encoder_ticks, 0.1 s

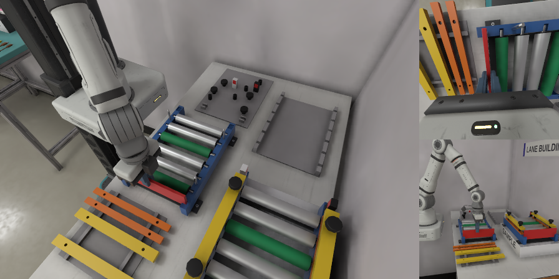R joints 31 20 127 0 34 -35, 409 -206 946, -1 1 -100, -7 100 1, 7. Torso joints 522. Base. Camera 726 -386 1501, -34 53 -78, 86 51 -3
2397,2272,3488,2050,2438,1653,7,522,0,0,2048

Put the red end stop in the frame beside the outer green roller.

2397,2279,3490,2051,2428,1653,0,522,0,0,2048
